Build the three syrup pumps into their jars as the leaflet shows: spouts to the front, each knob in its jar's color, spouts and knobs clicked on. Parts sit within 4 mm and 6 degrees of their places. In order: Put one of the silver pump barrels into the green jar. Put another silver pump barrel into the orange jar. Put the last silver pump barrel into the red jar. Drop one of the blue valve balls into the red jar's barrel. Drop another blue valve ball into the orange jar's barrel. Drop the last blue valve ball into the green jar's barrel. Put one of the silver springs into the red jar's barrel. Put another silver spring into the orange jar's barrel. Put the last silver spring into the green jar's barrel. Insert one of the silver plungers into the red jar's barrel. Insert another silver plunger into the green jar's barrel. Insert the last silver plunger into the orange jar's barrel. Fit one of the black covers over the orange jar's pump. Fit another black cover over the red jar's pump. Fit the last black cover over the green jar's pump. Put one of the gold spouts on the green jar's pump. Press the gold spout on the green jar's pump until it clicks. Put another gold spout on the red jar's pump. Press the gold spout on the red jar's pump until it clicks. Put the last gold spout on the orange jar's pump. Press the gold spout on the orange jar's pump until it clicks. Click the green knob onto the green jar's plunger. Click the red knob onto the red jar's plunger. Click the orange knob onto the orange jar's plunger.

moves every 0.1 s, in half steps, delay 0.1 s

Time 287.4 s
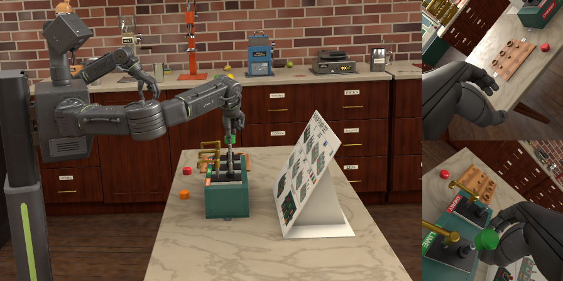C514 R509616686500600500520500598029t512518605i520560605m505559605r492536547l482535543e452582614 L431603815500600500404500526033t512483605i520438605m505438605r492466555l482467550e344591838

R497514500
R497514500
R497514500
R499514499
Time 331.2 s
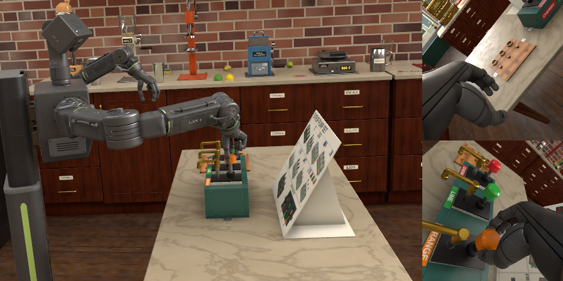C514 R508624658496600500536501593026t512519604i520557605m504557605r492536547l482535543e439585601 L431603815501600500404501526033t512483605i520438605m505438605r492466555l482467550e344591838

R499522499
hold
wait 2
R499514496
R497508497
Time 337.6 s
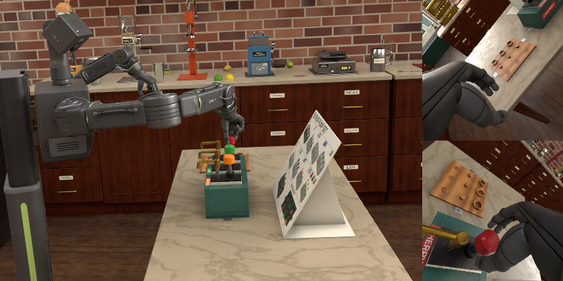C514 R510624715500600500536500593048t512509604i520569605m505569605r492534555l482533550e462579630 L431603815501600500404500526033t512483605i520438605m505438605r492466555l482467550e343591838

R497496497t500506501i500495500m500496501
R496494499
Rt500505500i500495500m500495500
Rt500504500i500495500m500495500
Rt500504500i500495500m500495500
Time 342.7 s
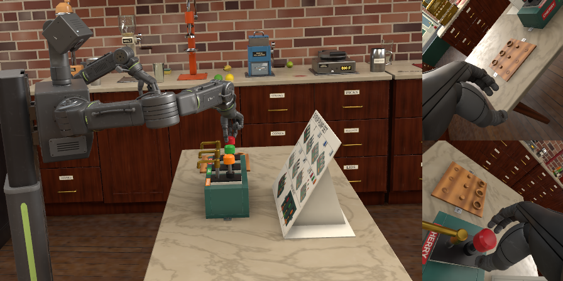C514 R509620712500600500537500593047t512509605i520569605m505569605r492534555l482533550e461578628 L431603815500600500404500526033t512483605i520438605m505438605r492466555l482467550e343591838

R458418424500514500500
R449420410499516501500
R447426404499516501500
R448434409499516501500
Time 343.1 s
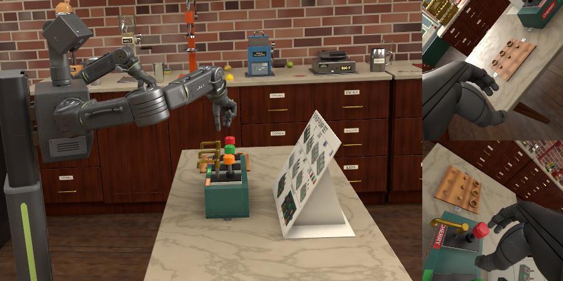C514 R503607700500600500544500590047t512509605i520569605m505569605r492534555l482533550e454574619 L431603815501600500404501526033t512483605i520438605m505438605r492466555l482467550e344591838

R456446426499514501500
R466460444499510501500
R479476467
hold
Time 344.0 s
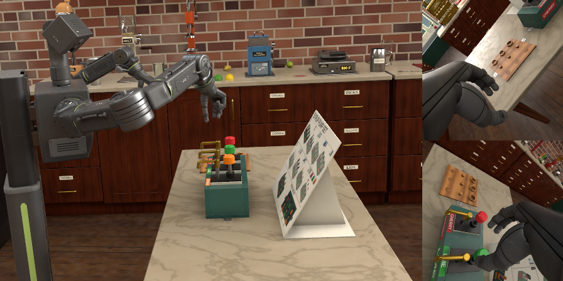C514 R495597687500600499551500586047t512509605i520569605m505569605r492534555l482533550e444573608 L431603815500600500404500526033t512483605i520438605m505438605r492466555l482467550e344591838

R526532550500492500500e533492537
R537542567500488500500
R541552577501486499500
R541558580501486499500
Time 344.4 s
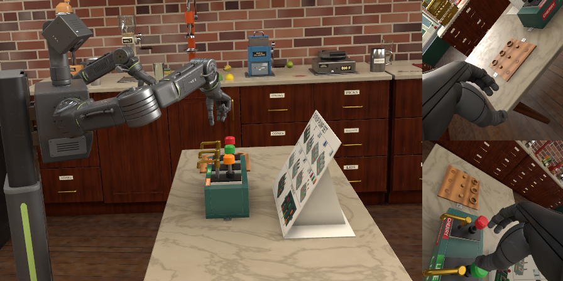C514 R500603695499600499547501588047t512509605i520569605m505569605r492534555l482533550e449572613 L431603815501600500404500526033t512483605i520438605m505438605r492466555l482467550e344591838

R540562579501488499500
R537564573501488499500
R531568561501490499500
R526568550501492499500
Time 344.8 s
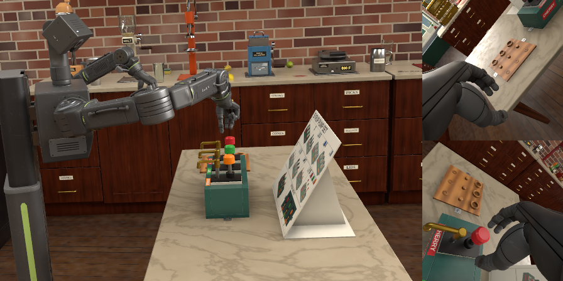C514 R507613708499600499540501592047t512509605i520569605m505569605r492534555l482533550e457574624 L431603815501600500404500526033t512483605i520438605m505438605r492466555l482467550e344591838

R516562531e519522531
R508550517e511516517
R501532504
hold
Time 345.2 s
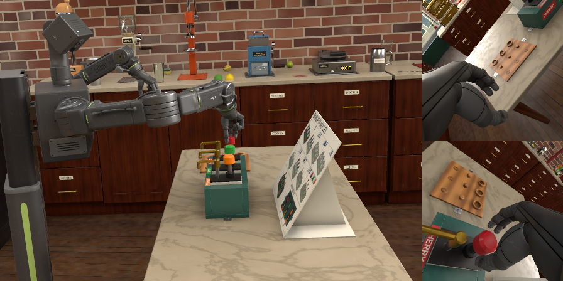C514 R510623714499600500537501593047t512509605i520569605m505569605r492534555l482533550e461578630 L431603815501600500404500526033t512483605i520438605m505438605r492466555l482467550e344591838

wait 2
R499500499
hold
R499498499500498500500t500504500i500495500m500495500
hold
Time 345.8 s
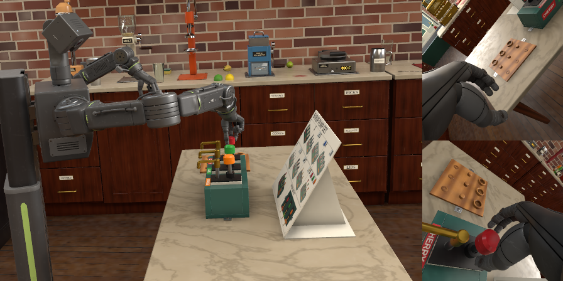C514 R510624714500600500537500593047t512509605i520569605m505569605r492534555l482533550e461579630 L431603815500600500404500526033t512483605i520438605m505438605r492466555l482467550e343591838

R499496499t500505500i500495500m500495500
Rt500505500i500494500m500495500
Ri500495500m500495500
Rt500505500i500494500m500495500
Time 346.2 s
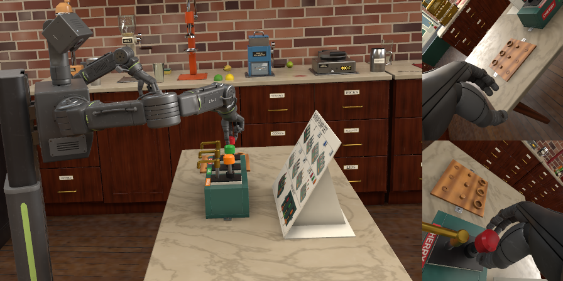C514 R510624714500600500537500593036t512514605i520563605m505563605r492534555l482533550e462579630 L431603815500600500404500526033t512483605i520438605m505438605r492466555l482467550e343591838

Rt500505500i500494500m500495500
Rt500501500i500499500m500495500
Rt500504499i499498499m500499499
Rt501510498i499496499m500498499r500500499
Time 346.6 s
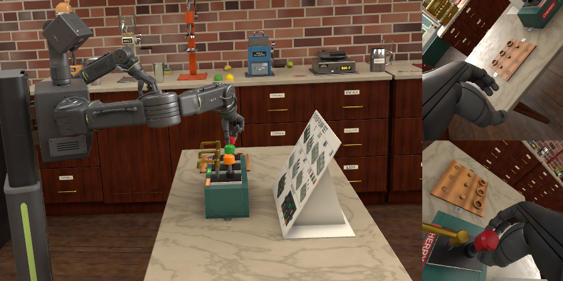C514 R510624714500600500537500593030t512516605i521559606m505558606r492534555l482533550e462579630 L431603815501600500404500526033t512483605i520438605m505438605r492466555l482467550e343591838

Rt501515497i499493499m500496498r500500497l501500498
Rt501516496i499492498m500494498
Ri499491498m500493498
Rr500500498l500500498
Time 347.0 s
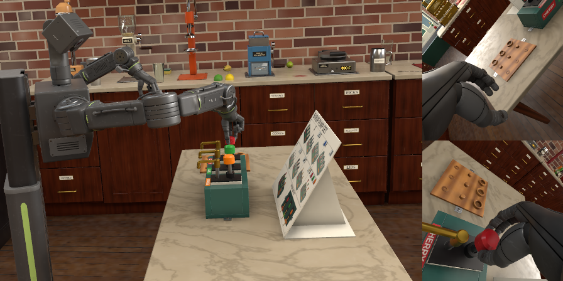C514 R510624714500600500537500593028t512518604i520559606m505558605r492534553l483533548e462579630 L431603815500600500404500526033t512483605i520438605m505438605r492466555l482467550e343591838

Rt502514497r500500498
Rr500500498l500500498
hold
Rr500500498l500501498
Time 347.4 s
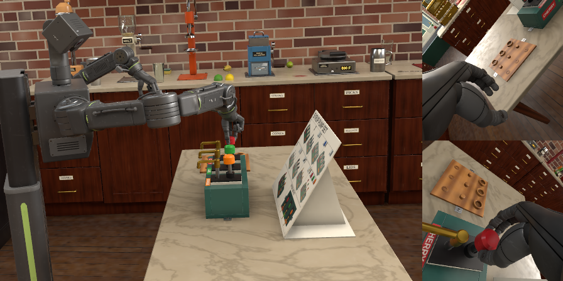C514 R510624714500600500537500593028t512518604i520559606m505558605r492533551l482533546e462579630 L431603815500600500404500526033t512483605i520438605m505438605r492466555l482467550e343591838

hold
R497496500
Rr500501499l500501499
hold
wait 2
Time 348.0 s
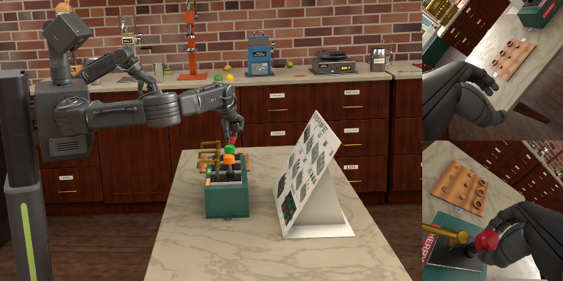C514 R510624714500600500537500593028t513518604i520559606m505558605r492535548l482535543e462579630 L431603815500600500404500526033t512483605i520438605m505438605r492466555l482467550e343591838

Rr500501499l500500499
hold
R499498493
R499498487
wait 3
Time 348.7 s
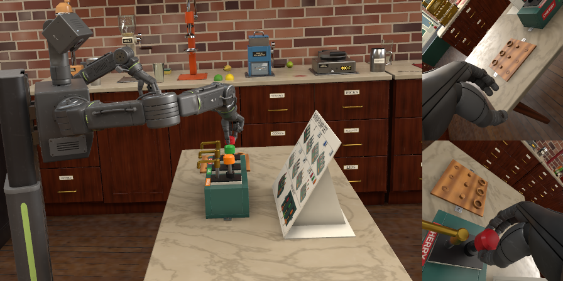C514 R510624713500600500537500593028t513518604i520559606m505558605r492535547l482535543e461579629 L431603815500600500404500526033t512483605i520438605m505438605r492466555l482467550e343591838

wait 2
Rt501511498i499493499m500495499r500501499
Rt500504500i500498500m500498500r500501500
Rt500499500i500501500m500501500r500499500
Rt500499500i500501500m500501500r500499500
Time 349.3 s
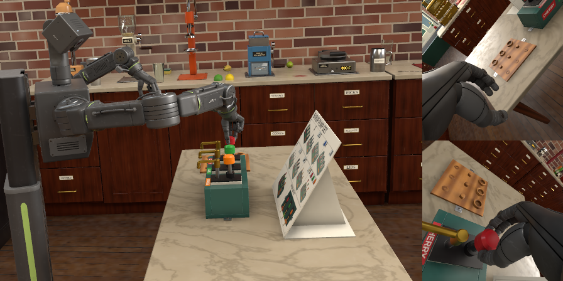C514 R510624713500600500537500593028t513518605i521559606m505558606r492536547l482535543e461579629 L431603815500600500404500526033t512483605i520438605m505438605r492466555l482467550e343591838

Rt500499500i500502500m500502500
Rt500498500i500503500m500503500
Rt500495500i500507500m500506500r500500501l500500501
Rt500493500i499508500m500509500r500499503l501498502
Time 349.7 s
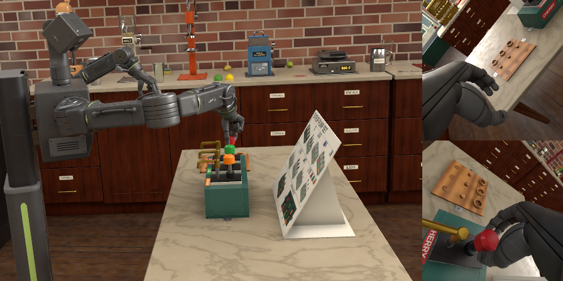C514 R510623713500600500537500593033t512516605i521561606m505560606r492535547l482535543e461579629 L431603815501600500404500526033t512483605i520438605m505438605r492466555l482467550e343591838

Rt500495500l501499504
Rr500499505l500499503
hold
Rr500500503l500500503
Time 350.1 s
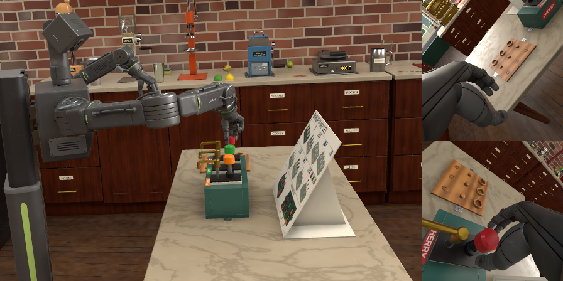C514 R510623713500600500537500593047t512510605i520569606m505569606r492534552l482533546e461579629 L431603815500600500404500526033t512483605i520438605m505438605r492466555l482467550e343591838

Rr500500503
hold
Rl500500501
Rl500500501
hold
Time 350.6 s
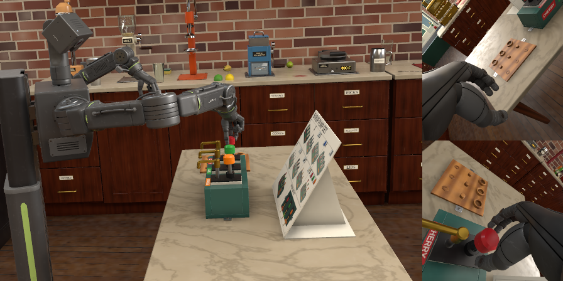C514 R510624713500600500537500593047t512509605i520569606m505569606r492534555l482533550e461579629 L431603815500600500404500526033t512483605i520438605m505438605r492466555l482467550e343591838

hold
R497480497
R495460491
R482438470501504499500
R468430444500508500500
R453438417501514501500
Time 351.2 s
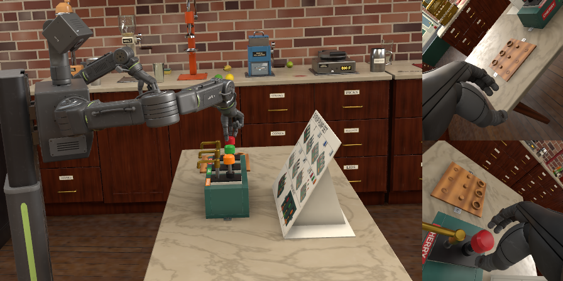C514 R509617710500600500537500593047t512509605i520569606m505569606r492534555l482533550e459576625 L431603815500600500404500526033t512483605i520438605m505438605r492466555l482467550e343591838

R444452399501518501500e438486413
R437468389501520501500
R436476384500520500500
R433480384499520501500
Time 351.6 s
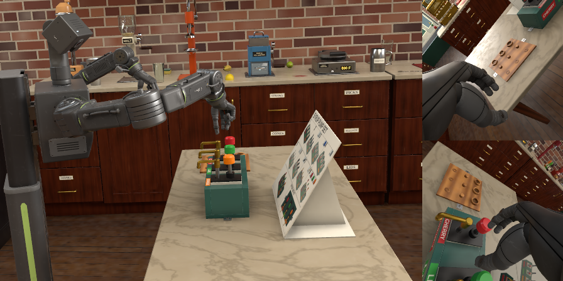C514 R501610697501600501545499589047t512509605i520569606m505569606r492534555l482533550e451575614 L431603815500600500404500526033t512483605i520438605m505438605r492466555l482467550e344591838

R431480383499522501500
R431480383500522503500
R434480383500522503500
R436482387500520503500
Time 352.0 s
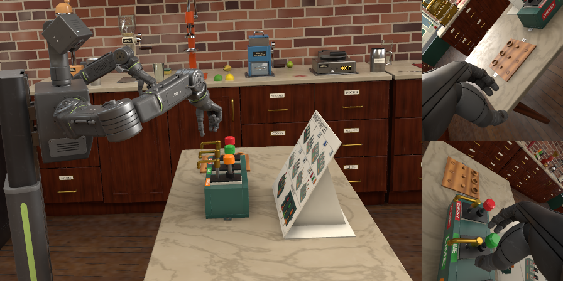C514 R491606678501600501556499583047t512509605i520569606m505569606r492534555l482533550e435579599 L431603815500600500404500526033t512483605i520438605m505438605r492466555l482467550e344591838

R440484394499518501500
R451486414499514501500
R463490436497512503500
R478494463
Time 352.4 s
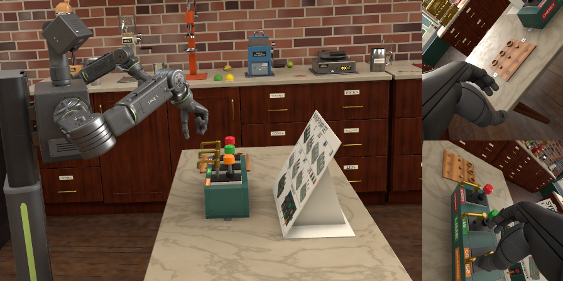C514 R481604660501600501565498576047t512509605i520569606m505569606r492534555l482533550e419586590 L431603815500600500404500526033t512483605i520438605m505438605r492466555l482467550e344591838

hold
R494498494
hold
hold
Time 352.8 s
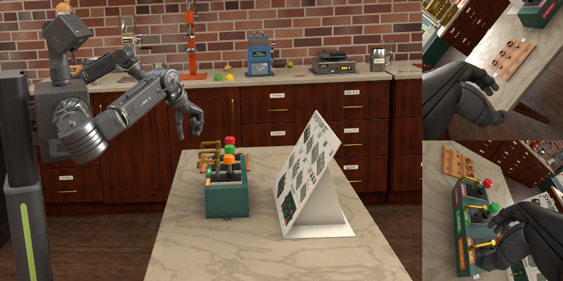C514 R478603656500600500567500574047t512509605i520569606m505569606r492534555l482533550e416588589 L431603815500600500404500526033t512483605i520438605m505438605r492466555l482467550e344591838

hold
hold
hold
hold
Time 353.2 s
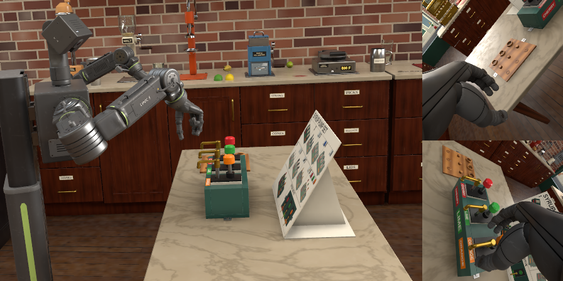C514 R478603656500600500567500574047t512509605i520569606m505569606r492534555l482533550e416588589 L431603815500600500404500526033t512483605i520438605m505438605r492466555l482467550e344591838

hold
hold
hold
hold
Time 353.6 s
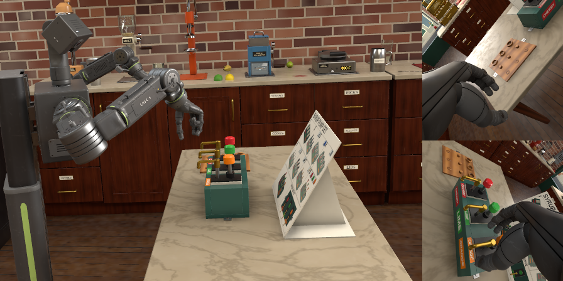C514 R478603656500600500567500574047t512509605i520569606m505569606r492534555l482533550e416588589 L431603815500600500404500526033t512483605i520438605m505438605r492466555l482467550e344591838

done
